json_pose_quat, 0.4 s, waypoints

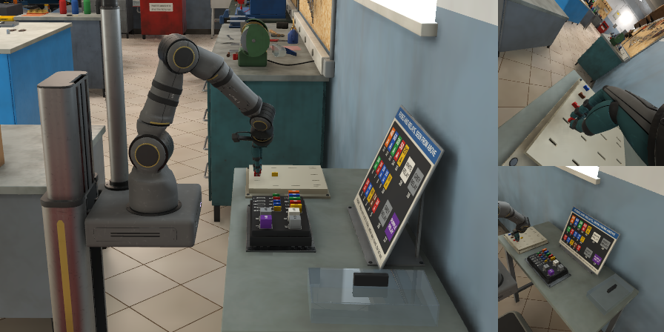R 342 234 42, 0 0 -100, 0 100 0, 1, tips 12 31 105, 20 43 106, 5 46 105. Base. Camera 314 -1685 681, 0 95 -31, 100 0 1
{"arm": {"position": [0.342, 0.234, 0.042], "rotation": [0.002, 0.001, 1.000, 0.000], "gripper": 0.001, "thumb": [0.012, 0.031, 0.105], "index": [0.020, 0.043, 0.106], "middle": [0.005, 0.046, 0.105]}, "base": [0.000, 0.000, 0.000]}

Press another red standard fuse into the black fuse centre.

{"arm": {"position": [0.345, 0.141, 0.067], "rotation": [0.001, 0.001, 1.000, -0.001], "gripper": 0.000, "thumb": [0.014, 0.046, 0.100], "index": [0.019, 0.038, 0.104], "middle": [0.005, 0.039, 0.103]}}
